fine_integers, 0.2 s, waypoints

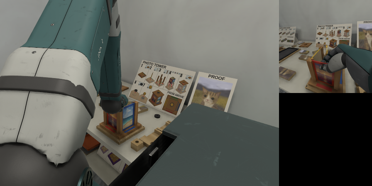R 419 -492 149, 70 -18 -69, -15 -98 10, 2, tips 16 38 125, 21 55 125, 5 54 125. Base. Camera -93 41 535, 52 -76 -39, -81 -58 5
41896,-49172,14895,27535,-1452,11558,162,1561,3759,12498,2094,5479,12521,468,5363,12541,0,0,0

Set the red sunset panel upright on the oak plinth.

41875,-49193,14869,27532,-1448,11580,1194,1509,3110,12445,2095,6178,12518,468,6115,12536,15,0,-1
